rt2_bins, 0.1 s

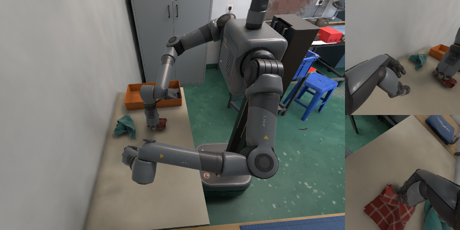R 490 72 50, 2 -38 -92, -6 92 -38, 0, tips 16 38 124, 24 49 125, 6 49 126, -13 47 121. L 543 308 141, -19 -61 -77, -96 29 1, 34, tips 16 -21 124, 26 -72 124, 6 -72 125, -15 -72 121. Base. Camera 376 719 780, 2 -70 -71, -100 2 -4

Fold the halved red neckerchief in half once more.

0 128 133 125 125 128 128 254 128 128 128 128 128 128 128 128 128 128 128 128 128 128 128 128 128 128 166 128 128 128 128 128 128 128 128 128 128 128 128 128 128 128
